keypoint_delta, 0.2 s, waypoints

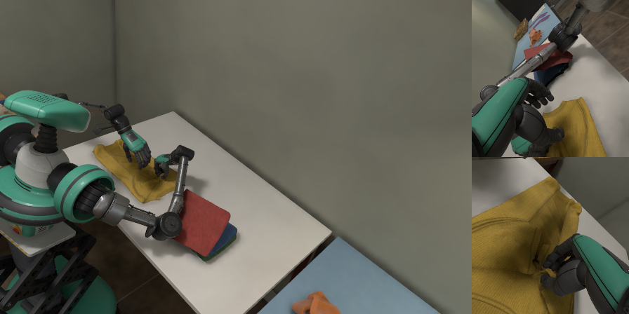R -134 1175 1283, -3 100 1, -78 -3 62, 12, tips 15 31 124, 21 56 125, 4 60 126, -12 58 122, -28 62 110. L -231 1040 1188, 14 99 0, -79 11 61, 52, tips 15 -13 125, 21 -80 125, 4 -80 125, -13 -81 122, -28 -83 109. Base. Camera 1197, 11 61 78, 98 -18 0

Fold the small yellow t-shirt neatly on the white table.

R502500498491500507509500493t500507500i500491499m500490499r500490500l500490500 L501500500503500497496501502t500501500i500500500m500499500r500500500l500501500 B500501500
